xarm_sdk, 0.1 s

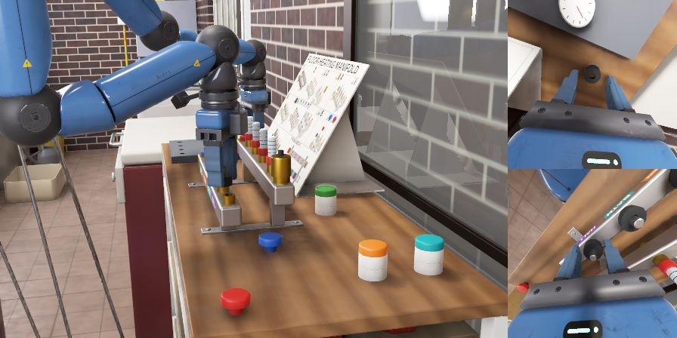R 372 -113 990, 0 0 -100, 55 84 0, 44. L 551 527 942, 0 0 -100, -17 99 0, 52. Base. Camera 245 -1114 1261, 17 95 -25, 98 -19 -2
right.set_servo_cartesian([372.0, -113.0, 990.3, -179.9, 0.2, 147.0])
right.set_gripper_position(396)
left.set_servo_cartesian([551.4, 526.7, 941.7, -179.9, 0.1, -170.4])
left.set_gripper_position(468)
base.move(0.0, 0.0, 0.0)

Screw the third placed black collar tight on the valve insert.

right.set_servo_cartesian([372.2, -112.8, 990.2, -179.9, 0.2, 174.5])
base.move(0.1, 0.1, 0.0)
